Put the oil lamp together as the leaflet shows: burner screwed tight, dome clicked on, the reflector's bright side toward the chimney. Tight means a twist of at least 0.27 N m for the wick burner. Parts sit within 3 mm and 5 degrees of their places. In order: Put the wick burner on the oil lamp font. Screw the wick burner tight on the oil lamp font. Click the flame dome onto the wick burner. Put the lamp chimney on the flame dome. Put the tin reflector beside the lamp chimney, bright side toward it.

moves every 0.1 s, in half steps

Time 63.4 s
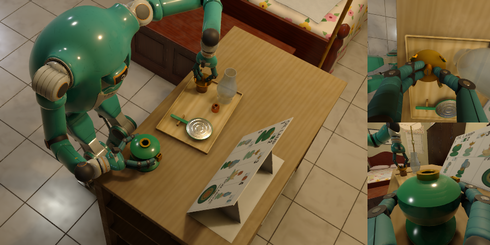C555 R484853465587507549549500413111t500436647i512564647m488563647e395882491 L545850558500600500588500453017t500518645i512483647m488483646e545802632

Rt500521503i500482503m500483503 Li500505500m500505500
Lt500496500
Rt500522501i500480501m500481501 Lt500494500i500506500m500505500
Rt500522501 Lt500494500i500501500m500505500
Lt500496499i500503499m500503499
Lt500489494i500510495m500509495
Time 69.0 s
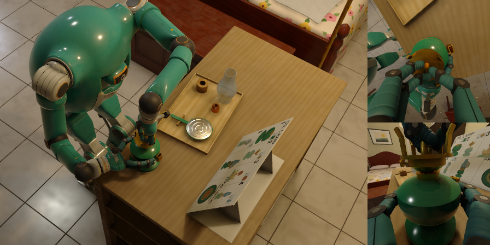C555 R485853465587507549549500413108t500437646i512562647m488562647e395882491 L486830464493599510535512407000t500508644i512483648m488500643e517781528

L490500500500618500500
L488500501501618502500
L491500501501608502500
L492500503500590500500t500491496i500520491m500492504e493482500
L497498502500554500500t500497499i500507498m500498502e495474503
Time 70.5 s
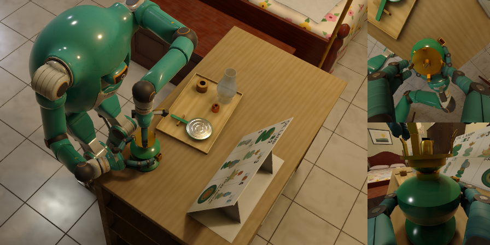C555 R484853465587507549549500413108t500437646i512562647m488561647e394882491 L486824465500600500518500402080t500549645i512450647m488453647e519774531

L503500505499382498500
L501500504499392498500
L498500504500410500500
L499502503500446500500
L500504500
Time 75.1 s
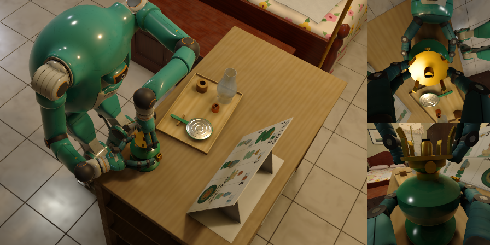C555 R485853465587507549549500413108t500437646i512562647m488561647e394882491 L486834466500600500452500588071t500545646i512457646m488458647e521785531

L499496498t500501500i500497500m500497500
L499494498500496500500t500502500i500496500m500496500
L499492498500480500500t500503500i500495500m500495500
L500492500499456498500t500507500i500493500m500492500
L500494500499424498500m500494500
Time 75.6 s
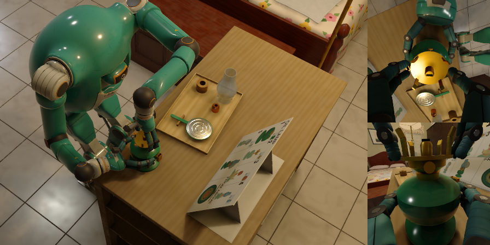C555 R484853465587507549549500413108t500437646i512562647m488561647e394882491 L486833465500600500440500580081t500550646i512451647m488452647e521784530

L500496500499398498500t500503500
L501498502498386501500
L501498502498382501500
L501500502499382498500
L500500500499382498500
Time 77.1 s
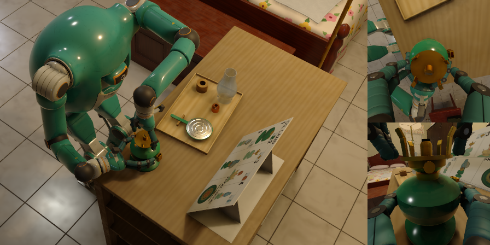C555 R485853465587507549549500413108t500436646i512562647m488561647e395882491 L486832466500600500569500428088t500553646i512448647m488448647e520774532

L499500498499382498500
L500500500500382500500
L500502500500382500500
L502504499499386498500t500493500i500504500m500504500
L500510500499412498500t500486500i500512500m500512500
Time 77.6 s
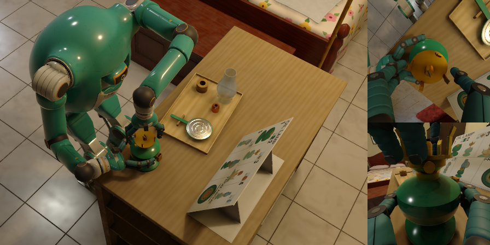C555 R485853465587507549549500413108t500436646i512562647m488561647e395882491 L486833466500600500596500528086t500552646i512449647m488449647e518770532

L500510500498442501500i500512500
L500508500498470501500t500497500i500505500m500510500
L498504501500490500500i500502500m500501500
Lt500488499i500509500m500507500
Lt500478497i500516499m500513499
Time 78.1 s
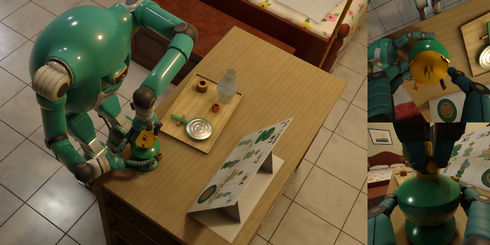C555 R485853465587507549549500413108t500436646i512562647m488561647e395882491 L486834465500600500584500554072t500546646i512456647m488457647e518769533

L498502501500508500500t500478497m500514499
L498502501501540502500t500474495i500520497m500519497
L498504501501576502500i500521497
L498502501501602502500
L497502502502616499500t500475496
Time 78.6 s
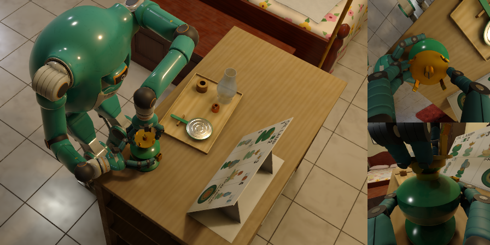C555 R485853465587507549549500413108t500436646i512562647m488561647e395882491 L486834465499600500600501509070t500544645i512457647m488458646e519772532

L498502501502620499500
L499502503500620500500
L499502503501622502500
L501502502503620501500
L501502502502620499500
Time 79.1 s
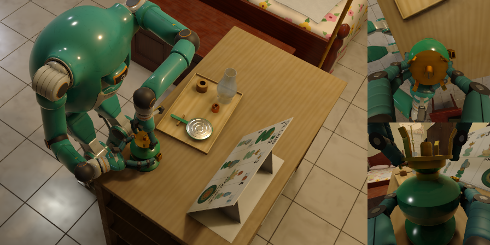C555 R485853465587507549549500413108t500436646i512562647m488561647e395882491 L486834466500600500551500414070t500544645i512457647m488458646e521777532

L501502502500620500500
L503502501501618502500
L503502501501618502500
L504502499500620500500
L503502498502620499500
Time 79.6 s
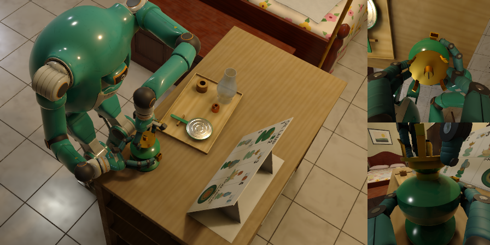C555 R485853465587507549549500413108t500436646i512562647m488561647e395882491 L486834466500600500445499416070t500544645i512457647m488458646e522781532

L503502498502620499500
L503502498501620502500
L502502496501618502500
L502502496500618500500
L501502494500620500500
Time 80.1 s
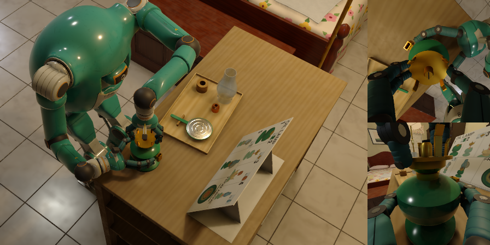C555 R485853465587507548549500413108t500436646i512562647m488561647e395882491 L486834466499600500401499512070t500544645i512457647m488458646e522784531

L499502496500618500500
L499502496500608500500
L499502496500592500500t500481498i500515499m500514499
L499500496500556500500t500494500i500505500m500505500
Lt500501500i500499500m500499500
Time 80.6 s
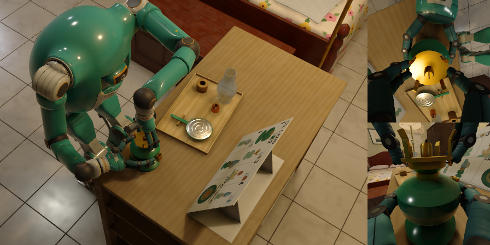C555 R485853465587507549549500413108t500436646i512562647m488561647e395882491 L486834466500600500445500584071t500545645i512457647m488458646e522785531

L498498497t500502500i500498500m500497500
L498496497t500502500i500496500m500496500
Lt500503500i500495500m500495500
Lt500506500i500493500m500491500
Lt500506500m500493500
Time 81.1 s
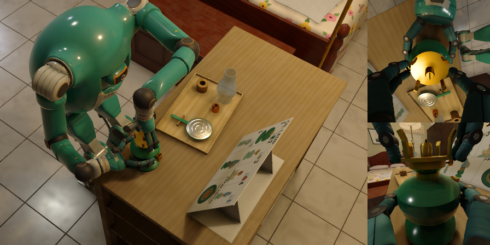C555 R485853465587507549549500413108t500436646i512562647m488561647e395882491 L486834465500600500446500584081t500551645i512452647m488453646e521785530

Lt500503500i500496500
hold
L500498500500488500500
L500494500500470500500
L501492502500438500500
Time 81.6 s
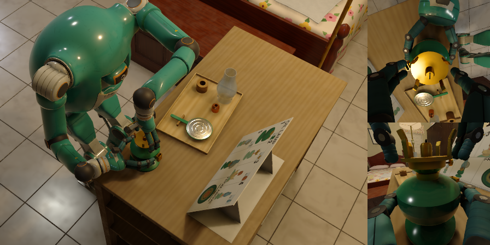C555 R485853465587507549549500413108t500436646i512562647m488561647e395882491 L486833465500600500438500578088t500554645i512448647m488448646e521784530

L501494502499406498500
L501498502499388498500
L498500501497382499500
L498500501497380499500e501482504
L500500500500380500500
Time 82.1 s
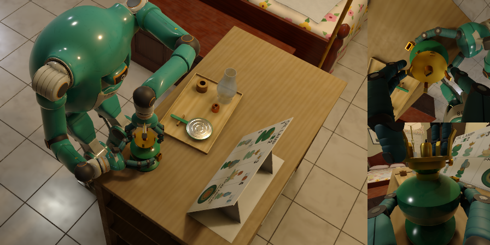C555 R485853465587507549549500413108t500436646i512562647m488561647e395882491 L486832466500600500401500489088t500554645i512448647m488448646e521781531

L501498502500380500500
L501500502499382498500
L498500501499382498500
L498500501499380498500
L500500500499382498500
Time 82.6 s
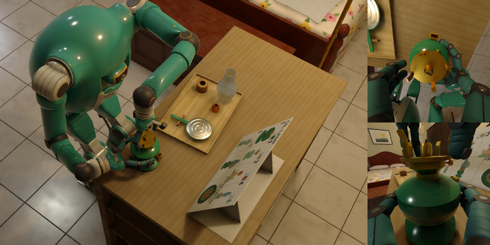C555 R485853465587507549549500413108t500436646i512562647m488561647e395882491 L486832466500600500466500406088t500554645i512448647m488448646e521778532

L500500500498382501500
L500500500498380501500
L500500500499382498500
L497500499499382498500
L499500498500382500500
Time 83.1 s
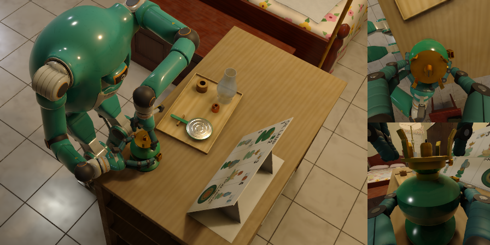C555 R485853465587507549549500413108t500436646i512562647m488561647e395882491 L486832466500600500569500428088t500554645i512448647m488448646e520774532

L500500500500380500500
L500502500499380498500
L500506500499382498500
L502508499500382500500t500497500i500501500m500501500
L502508499500400500500t500488500i500509500m500510500
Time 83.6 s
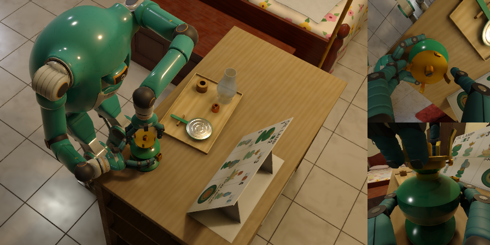C555 R485853465587507549549500413108t500436646i512562647m488561647e395882491 L486833466500600500595500530088t500553645i512448647m488448646e519771532

L499506498499428498500t500486500i500512500m500512500
L498504501500460500500t500490500i500512500m500512500
L498502501498484501500t500502500i500499500m500500501
Lt500492500i500505500m500504500
Lt500482498i500512499m500511499
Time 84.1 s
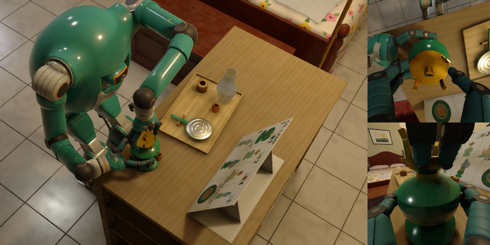C555 R485853465587507549549500413108t500436646i512562647m488561647e395882491 L486834465500600500579500562074t500547646i512456647m488457647e518769533

Lt500478497i500515498m500516498
L498502501501514502500t500476496i500519497m500520497
L497500499501532502500t500474495i500520497m500520497
L497500499500562500500
L498500501500594500500
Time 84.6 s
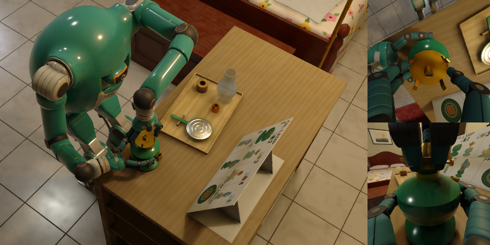C555 R485853465587507549549500413108t500436646i512562647m488561647e395882491 L486834465500600500591500541070t500545645i512457646m488459646e519771532

L498500501501614502500t500475496
L498500501503620501500
L499500503500620500500
L499500503500618500500
L501500502501618502500
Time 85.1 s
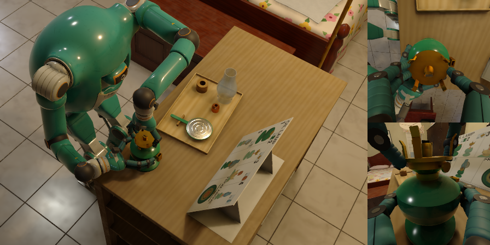C555 R485853465587507549549500413108t500436646i512562647m488561647e395882491 L486834466500600500578500438070t500545645i512457646m488458646e520775532

L501500502501618502500
L503500501501618502500
L503500501502620499500
L503500501502620499500
L503500501501618502500
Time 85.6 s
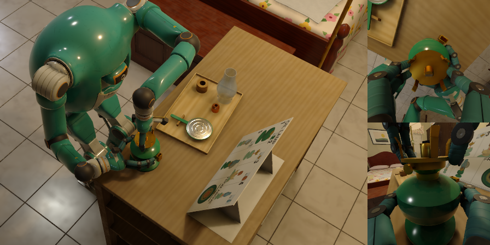C555 R485853465587507548549500413108t500436646i512562647m488561647e395882491 L486834466500600500479500402070t500545645i512457646m488458646e521780532

L504500499501600502500
L503500498500572500500
L501500497502542499500
L501500497502518499500
hold
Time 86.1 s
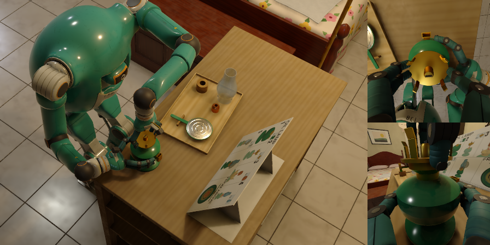C555 R485853465588507548548500412108t500436646i512562647m488561647e395882492 L486834466500600500430500428070t500544645i512457646m488458647e522781531

hold
Lt500482498i500514499m500514499
L500494500t500495500i500504500m500504500
L500476500t500501500i500499500m500499500
L503452501t500502500i500498500m500498500
L519438516501492497500t500504500i500496500m500496500
L536444536502482496500t500495500i500505500m500504500e524460532
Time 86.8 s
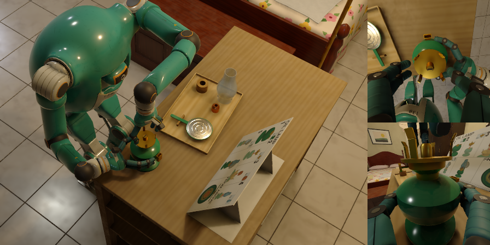C555 R485853465587507548548500413108t500436646i512562647m488561647e395882491 L488826467501600500432501427073t500546645i512456647m488456647e522777533

L559476554501474494500t500488500i500511500m500511500e548474552
L575510570501468494500t500494500i500504500m500504500
Rt500520502m500480503 L582530577503462493500i500502500m500502500
L581530576502458492500t500498500i500501500m500502500
L580530574500456490500t500488499i500509499m500509499
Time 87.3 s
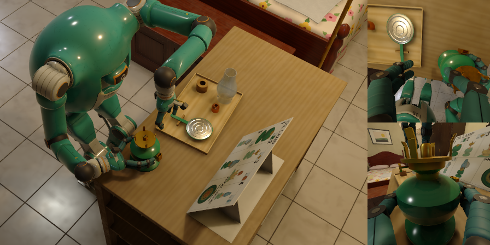C555 R485853465587507548549500413108t500436646i512561648m488561648e395882491 L507827485507600502458505409060t500539646i512462647m488462647e537774550

L579530572500456490500t500497500i500503500m500503500
L579530572500456490500t500495499i500505499m500505499
L577530573499454488500t500502500i500500501m500499500
L578530575498456487500
L580530574499458488500m500499500e524502578
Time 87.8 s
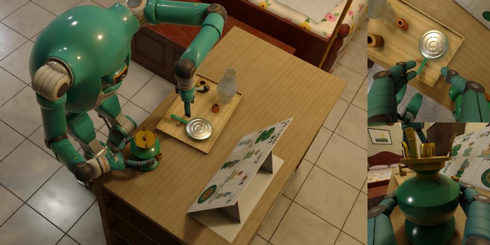C555 R485853465587507548548500413108t500436646i512561648m488560648e395882491 L529835506515599505499505400049t500533645i512467647m488467646e548777572

L580530574498460489500
L580528574496462491500i500500499
L576532572496468491500
L567534563497474492500
L548536542498482494500
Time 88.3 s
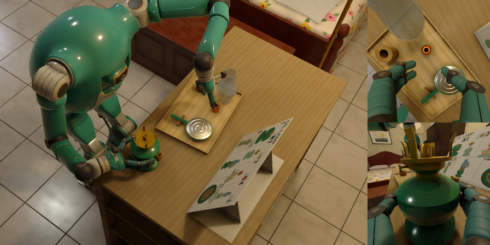C555 R485853465587507548548500413108t500436646i512561648m488560648e395883491 L550844525521597508532501405050t500534645i512467646m488467646e552780593

L526534521499490496500
L509524506
L503510501500498500500
hold
hold
